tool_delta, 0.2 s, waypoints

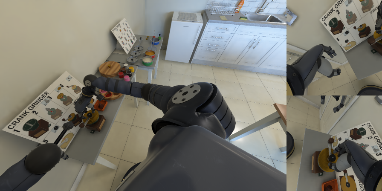R -333 587 319, 0 100 0, -70 0 -72, 23, tips 15 20 124, 15 74 126, 6 43 74, -10 40 66, -21 39 59. L -368 530 89, 0 100 0, 97 0 -24, 50, tips 15 -14 124, 24 -79 125, 7 -79 125, -10 -40 66, -21 -39 60. Base. Camera 731, 0 78 62, 100 0 0

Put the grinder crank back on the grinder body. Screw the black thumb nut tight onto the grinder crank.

R500499500500501500501t500500500i500499500m500500500r500500500l499500500 L501499500500500500499t500500500i500500500m500500500r500500500l500500500 B500500500
